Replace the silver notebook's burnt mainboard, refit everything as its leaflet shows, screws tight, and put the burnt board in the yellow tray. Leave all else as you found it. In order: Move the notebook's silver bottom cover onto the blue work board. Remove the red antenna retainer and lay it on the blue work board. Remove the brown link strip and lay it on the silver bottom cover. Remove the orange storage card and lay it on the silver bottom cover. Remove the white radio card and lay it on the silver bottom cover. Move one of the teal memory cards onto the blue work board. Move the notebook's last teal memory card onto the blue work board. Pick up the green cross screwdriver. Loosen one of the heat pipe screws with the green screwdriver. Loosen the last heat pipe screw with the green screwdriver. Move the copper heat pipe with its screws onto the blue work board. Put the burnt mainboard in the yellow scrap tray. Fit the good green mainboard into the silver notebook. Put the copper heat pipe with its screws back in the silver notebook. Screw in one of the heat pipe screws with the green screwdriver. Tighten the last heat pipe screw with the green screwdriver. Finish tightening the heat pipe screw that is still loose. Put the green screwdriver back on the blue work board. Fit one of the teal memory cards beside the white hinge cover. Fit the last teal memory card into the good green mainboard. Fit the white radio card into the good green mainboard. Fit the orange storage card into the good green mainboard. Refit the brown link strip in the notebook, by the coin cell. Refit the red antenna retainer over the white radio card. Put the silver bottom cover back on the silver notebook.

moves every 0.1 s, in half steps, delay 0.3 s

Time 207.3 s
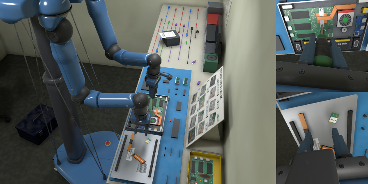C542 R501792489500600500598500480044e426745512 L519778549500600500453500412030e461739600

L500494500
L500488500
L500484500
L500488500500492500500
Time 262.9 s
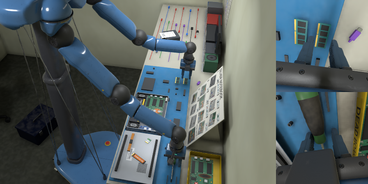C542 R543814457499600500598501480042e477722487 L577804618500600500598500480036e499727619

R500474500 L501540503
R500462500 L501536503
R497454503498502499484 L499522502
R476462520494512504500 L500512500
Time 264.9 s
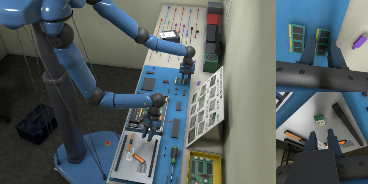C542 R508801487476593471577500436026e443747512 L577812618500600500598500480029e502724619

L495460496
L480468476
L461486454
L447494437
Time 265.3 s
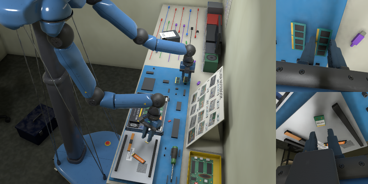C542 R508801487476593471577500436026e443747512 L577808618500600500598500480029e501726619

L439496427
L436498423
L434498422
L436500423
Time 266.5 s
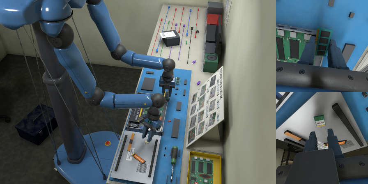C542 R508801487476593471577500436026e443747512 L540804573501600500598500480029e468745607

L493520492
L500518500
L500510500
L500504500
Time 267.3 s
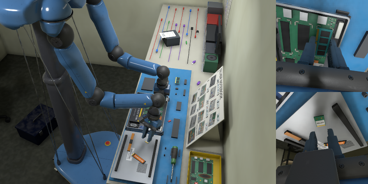C542 R508801487476593471577500436026e443747512 L533809565500600500598500480029e464746605

L500508500
L498506499
L498506499
hold
L500504500
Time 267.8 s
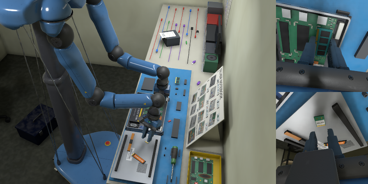C542 R508801487476593471577500436026e443747512 L533810565500600500598500480029e464746605

hold
hold
L500500500
L500498500
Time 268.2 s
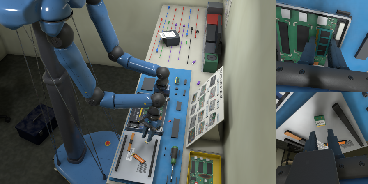C542 R508801487476593471577500436026e443747512 L533811565500600500598500480030e464746605

hold
hold
hold
hold
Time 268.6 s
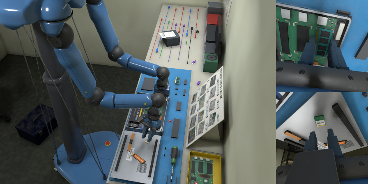C542 R508801487476593471577500436026e443747512 L533811565500600500598500480029e464746605

hold
L498496499
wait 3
L498496499500500500507
hold
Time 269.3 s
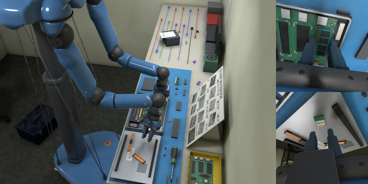C542 R508801487476593471577500436026e443747512 L533811565500600500598500480029e464746605

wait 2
L500494500
L500478500
L502460505500500500496
L516466529
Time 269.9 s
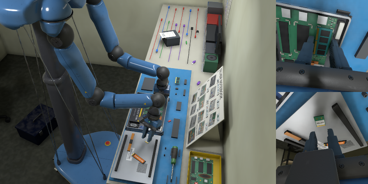C542 R508801487476593471577500436026e443747512 L533810564500600500598500480036e464746605

L530480555
L542488578
L551492593
L553496596
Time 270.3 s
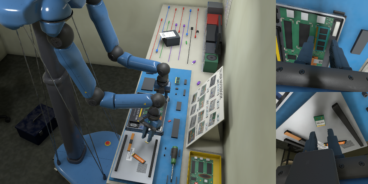C542 R508801486476593471577500436026e443747512 L534804567500600500598500480036e464746606

L553496596
L552496595
L552498595
L552500594
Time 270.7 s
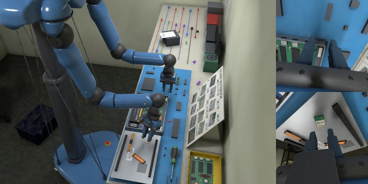C542 R508801487476593471577500436026e443747512 L546802588500600500598500480032e470745612

L551502593
L544506579
L534508561
L518504532
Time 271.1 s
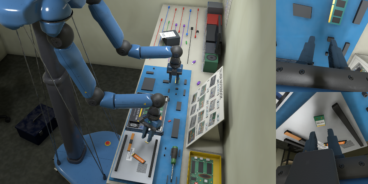C542 R508801487476593471577500436026e443747512 L556802607500600500598500480032e477742616

L505500509
hold
hold
hold
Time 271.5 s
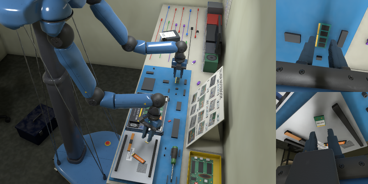C542 R508801487476593471577500436026e443747512 L563804620500600500598500480032e484739621

hold
L500502500
hold
hold
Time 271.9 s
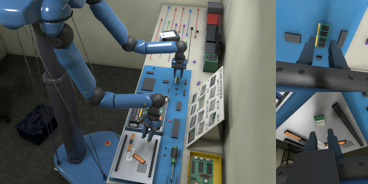C542 R508801487476593471577500436026e443747512 L563804620500600500598500480032e484739621

hold
L500520500
L500538500
L499536502
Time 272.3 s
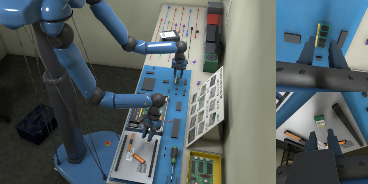C542 R508801487476593471577500436026e443747512 L563804620500600500598500480032e484739620

L499522502
L500512500
L500506500500500500500
L500502500
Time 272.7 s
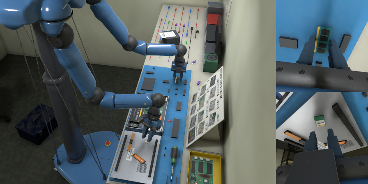C542 R508801487476593471577500436026e443747512 L563810620500600500598500480032e484738620

L500500500
hold
L500500500500500500495
hold
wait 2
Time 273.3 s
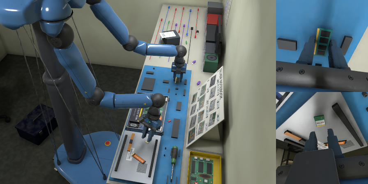C542 R508801487476593471577500436026e443747512 L564812620500600500598500480032e485738621

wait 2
L500494500
L500488500
L498474499
L495460496
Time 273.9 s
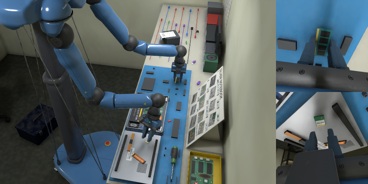C542 R508801487476593471577500436026e443747512 L564812620500600500598500480030e485738621

L482468477
L465486456
L452494437
L443494426
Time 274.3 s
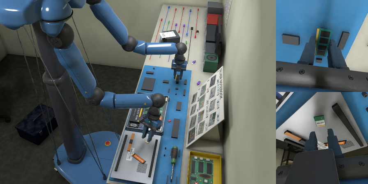C542 R508801487476593471577500436026e443747512 L563805619500600500598500480030e484739620

L438496422
L438498422
L440500423
L442500424
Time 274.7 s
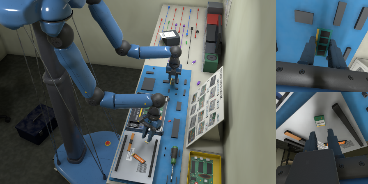C542 R508801487476593471577500436026e443747512 L552804605500600500598500480030e474743616

L442502424
L440502423
L438502422
L441504426
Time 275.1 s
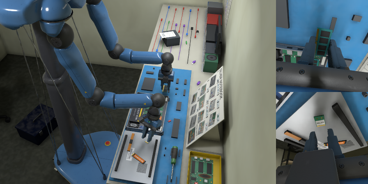C542 R508801487476593471577500436026e443747512 L537804586500600500598500480030e462748612

L452506437
L465508451
L481516474
L493522492
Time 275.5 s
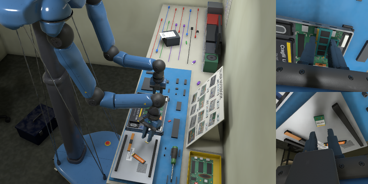C542 R508801487476593471577500436026e443747512 L526805571500600501598500480030e457749610

L498518499
L500510500
L500504500
hold
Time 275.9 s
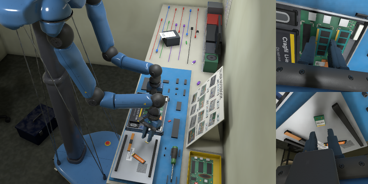C542 R508801487476593471577500436026e443747512 L522808566500600500598500480030e455749609

hold
L500502500
L502506501
L502508501
L500506500
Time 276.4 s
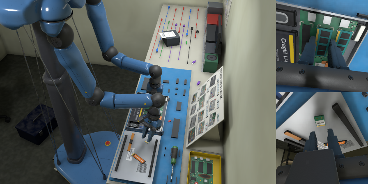C542 R508801487476593471577500436026e443747512 L522809566500600500598500480030e455749609

L500504500
L500506500500500500497
hold
hold
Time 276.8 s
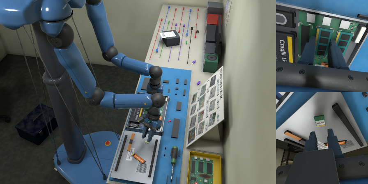C542 R508801487476593471577500436026e443747512 L522811567500600500598500480030e455749609

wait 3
L500502500
L501498498
hold
hold
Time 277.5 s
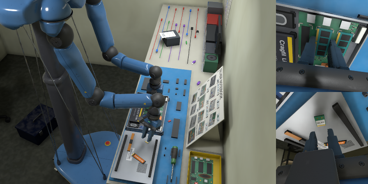C542 R508801487476593471577500436026e443747512 L522811567500600500598500480029e455749609

hold
R499514502 L501498498500500500503
R501526503
R502526501
R502520501
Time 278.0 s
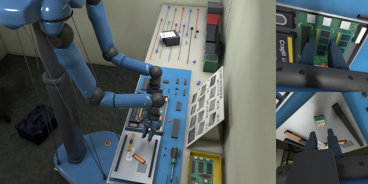C542 R508801487476593471577500436026e443747512 L522811567500600500598500480029e455749609

R500514500
R500508500
hold
hold
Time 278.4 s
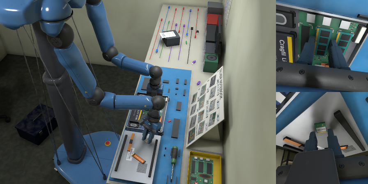C542 R509806487476593471577500436026e443747512 L523811567500600500598500480032e455749609

R500498500500500500494
hold
hold
hold
R500500500500500500497
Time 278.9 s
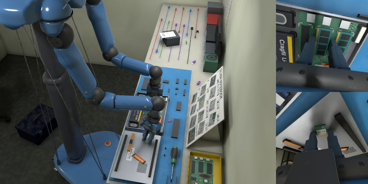C542 R509807487476593471577500436026e443747512 L523811566500600500598500480032e455749609

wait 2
R500496500 L500476500
R500492500 L500456504
R498484499 L507458527
R498480505500504500500 L517470556
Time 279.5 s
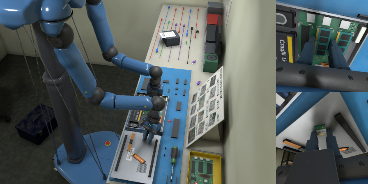C542 R509807487476593471577500436021e443747512 L522810566500600500598500480032e455749609

R498484534501520498500 L526472579
R499488565502538495500 L531472593
R499492590503546493500 L533476598
R499496605503546493500 L532480595
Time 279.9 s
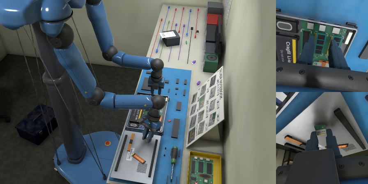C542 R508804488475593472575500434021e443747512 L525801575500600500598500480032e455749611

R498498608504546491500 L527490582
R498500608505548489500 L521498562
R496500608507548494500 L511502534
R498502608506548501500 L504500511
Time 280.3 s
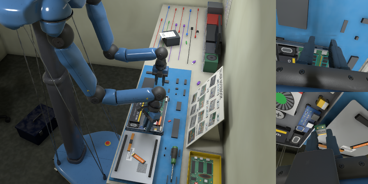C542 R508803509473595482549498413021e444747515 L532797595500600500598500480032e456749615

R499504609505548509500
R498504608502548514500
R498504593501546513500
R499508572501544512500
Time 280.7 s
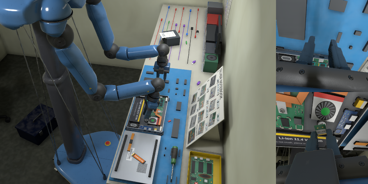C542 R508803532472596495515499401021e445747520 L534797602500600500598500480032e457749617

R500514539501528507500
R499520513
R500516500
R501510498
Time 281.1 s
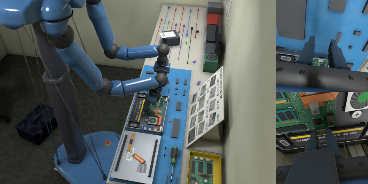C542 R508805551463593506481499402021e453743525 L534797602500600500598500480032e457749617

R500504500501500498500
hold
hold
hold
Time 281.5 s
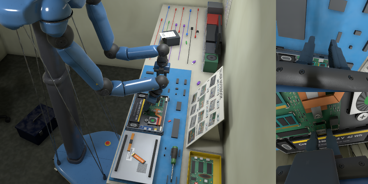C542 R508808551463593507481500402021e453743525 L534797602500600500598500480032e457749617

R500502500
R502506501
R502508501
R500506500
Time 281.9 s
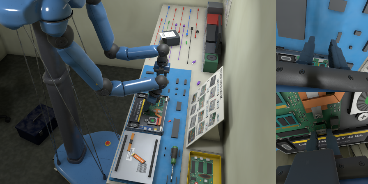C542 R507808551463593507481500402021e453743525 L534797602500600500598500480032e457749617

R500506500
R500506500
hold
hold
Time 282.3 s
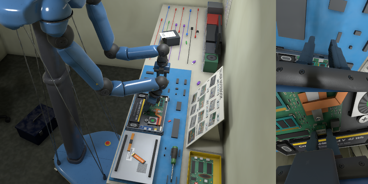C542 R508809551463593507481500402021e453743526 L534797602500600500598500480032e457749617

hold
R500502500
R500498500
hold
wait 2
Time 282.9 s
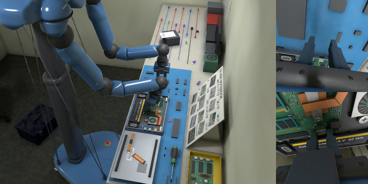C542 R508809551463593507481500402021e453743526 L534797602500600500598500480032e457749617

R500498500500500500505
hold
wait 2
R498496499
R497478501
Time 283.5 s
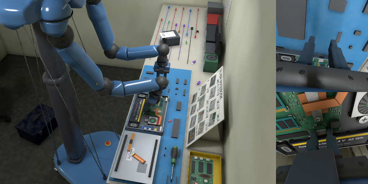C542 R508809551463593507481500402026e453743526 L534797602500600500598500480032e457749617

R498462495501498498540
R496468470501488492540
R491482441502476486540
R488492418501470483529
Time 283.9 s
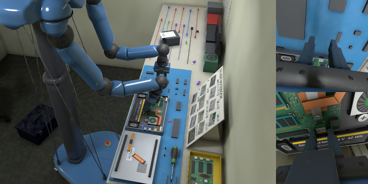C542 R508807551463593507481500402026e453743525 L534797602500600500598500480032e457749617

R486494404499470482500
R487494398496470485500
R487494398491470490500
R486494399489470495500
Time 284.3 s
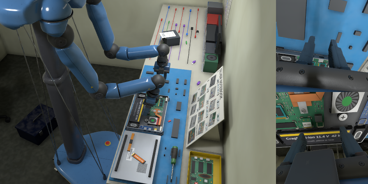C542 R506802537473596503499502400084e441748519 L534797602500600500598500480032e457749617

R486496399487470499500
R488496398487470505500
R488496398489470510500
R487498398493470515500
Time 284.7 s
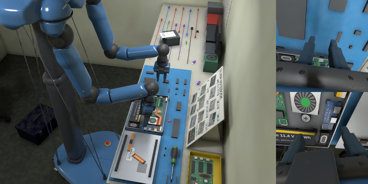C542 R503801514481598492521496402084e434750515 L534797602500600500598500480032e457749617

R487498398494470517500
R488498398496470518500
R488498400498468519500
R486500399498468514500
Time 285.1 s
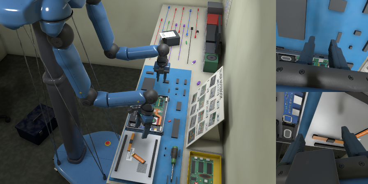C542 R500800495477596483540493409084e434750513 L534797602500600500598500480032e457749617

R488502400499470508500
R490504414498470505500
R493506433496472505500
R497504463497482503500
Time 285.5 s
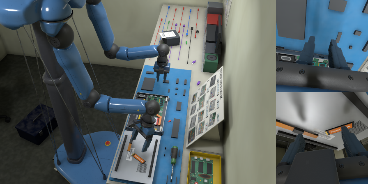C542 R497800470470592475563499423084e438749508 L534797602500600500598500480032e457749617

hold
hold
hold
R502514501
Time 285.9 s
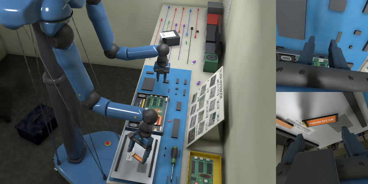C542 R496801459472591469575500434084e438748506 L534797602500600500598500480032e457749617

R502528501
R500528500
R500520500
R499512502
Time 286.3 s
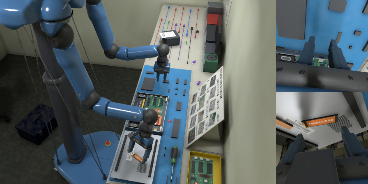C542 R496802459472591468575500434084e438748506 L534797602500600500598500480032e457749617

R499506502
hold
R500500500
R500500500500500500494
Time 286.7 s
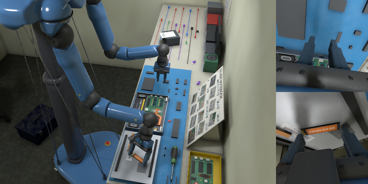C542 R496807459472591468575500434084e438748506 L534797602500600500598500480032e457749617

hold
hold
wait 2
R500500500500500500497
hold
